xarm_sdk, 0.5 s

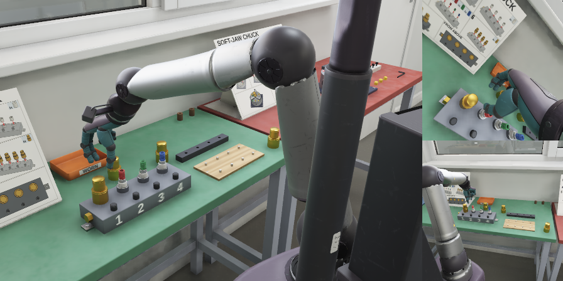R 523 285 128, 0 -1 -100, 92 39 -1, 41, tips 15 19 124, 24 75 125, 7 75 126, -10 40 66, -22 39 59. Base. Camera -397 541 644, 77 -47 -44, -51 -86 2
arm.set_servo_cartesian([522.7, 285.1, 128.5, -179.6, 0.2, 113.0])
arm.set_gripper_position(360)
arm.move_thumb(15.2, 19.4, 124.3)
arm.move_index(23.8, 74.7, 125.3)
arm.move_middle(6.6, 75.2, 125.5)
arm.move_ring(-9.9, 40.0, 66.0)
arm.move_little(-21.6, 38.7, 59.4)
base.move(0.0, 0.0, 0.0)

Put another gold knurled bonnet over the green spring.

arm.set_servo_cartesian([624.0, 227.8, 112.2, -179.9, -0.1, 134.6])
arm.move_thumb(15.3, 19.1, 124.3)
arm.move_index(23.7, 74.4, 125.2)
arm.move_middle(6.6, 75.3, 125.5)
arm.move_ring(-9.9, 40.0, 66.2)
arm.move_little(-21.4, 38.7, 59.5)
base.move(0.0, -0.2, 0.0)
